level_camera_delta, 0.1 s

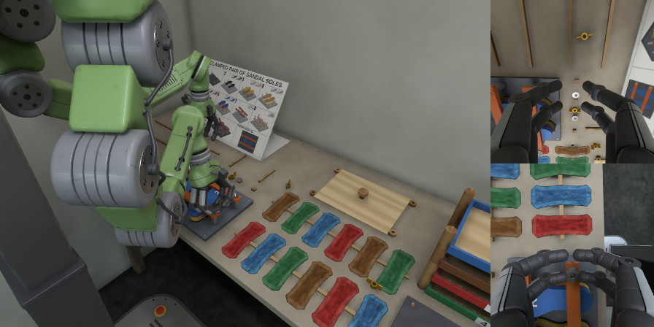R -84 625 643, 25 94 -24, -67 -1 -74, 5, tips 18 -12 128, 18 9 127, -18 16 130, -18 -16 130. L -150 585 956, 0 100 0, 67 0 74, 29, tips 19 22 146, 18 -23 147, -18 -23 147, -18 23 146. Base. Camera 709, -1 59 81, 100 1 0

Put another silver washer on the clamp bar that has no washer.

R500506500500500500501t500500501i500500500m500493496r500507497 L500500500t500500500i500500500m500500500r500500500 B500500500
